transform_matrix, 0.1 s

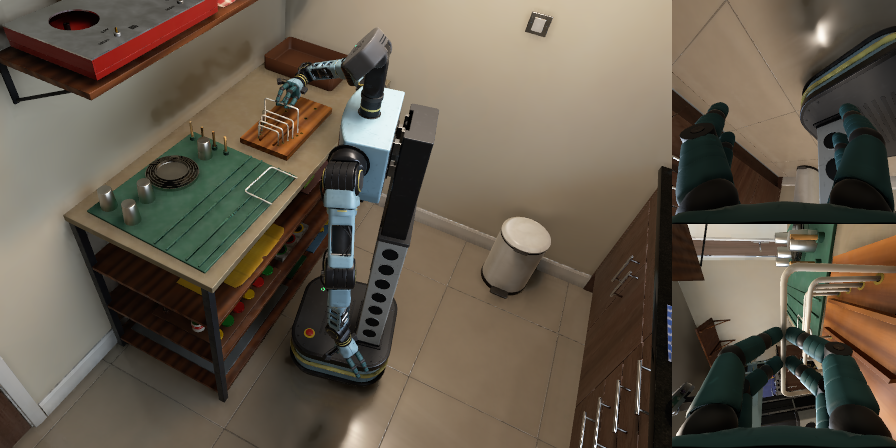R 444 -425 992, 21 96 -15, -5 -15 -99, 0, tips 19 -8 131, 19 9 131, -19 8 131, -19 -8 130. L -63 328 481, -31 -5 -95, 70 -68 -19, 112, tips 19 66 131, 19 -66 131, -19 -66 131, -19 66 131. Base. Camera -60 1267 2128, 9 -69 -72, -97 -23 10
right matrix: 0.976 -0.046 0.213 0.444 -0.217 -0.147 0.965 -0.425 -0.013 -0.988 -0.153 0.992; gripper: 0.000; thumb: 0.019 -0.008 0.131; index: 0.019 0.009 0.131; middle: -0.019 0.008 0.131; ring: -0.019 -0.008 0.130
left matrix: 0.637 0.704 -0.313 -0.063 0.729 -0.683 -0.053 0.328 -0.251 -0.194 -0.948 0.481; gripper: 0.112; thumb: 0.019 0.066 0.131; index: 0.019 -0.066 0.131; middle: -0.019 -0.066 0.131; ring: -0.019 0.066 0.131
base: 0.000 0.000 0.000

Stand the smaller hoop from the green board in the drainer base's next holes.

right matrix: 0.976 -0.046 0.213 0.444 -0.217 -0.146 0.965 -0.425 -0.013 -0.988 -0.153 0.988; thumb: 0.019 0.003 0.126; index: 0.019 -0.009 0.122; middle: -0.019 -0.008 0.122; ring: -0.019 0.008 0.122
left matrix: 0.637 0.704 -0.313 -0.063 0.728 -0.683 -0.053 0.327 -0.251 -0.194 -0.948 0.481
